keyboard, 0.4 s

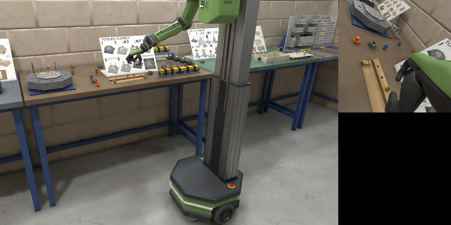R -237 498 1908, -12 99 8, -97 -14 21, 16, tips 17 26 107, 17 69 108, 6 44 74, -10 40 66. Base. Camera 1472, 1 41 91, 100 -3 0

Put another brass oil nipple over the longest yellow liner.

> a44 f36 w36 i1 e13 l2
